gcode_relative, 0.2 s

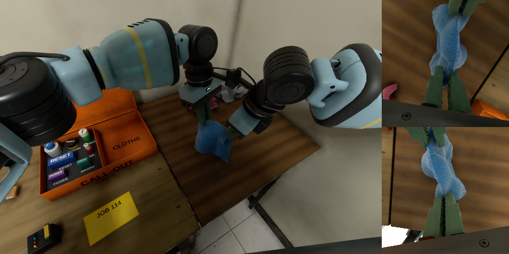R 469 -142 954, 22 22 -95, 69 -73 -1, 3. L 534 -82 945, -15 -12 -98, -65 76 1, 9. Base. Head -6 49. Camera 193 -8 1307, 66 -7 -75, -10 -100 0

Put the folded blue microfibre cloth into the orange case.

T1 G91 G1 X0.0 Y0.0 Z0.0 A0.0 B0.0 C0.0 S3.5
T2 G91 G1 X0.0 Y0.0 Z0.0 A0.0 B0.0 C0.0 S6.9
M100 (base) 0.0 0.0 4.8
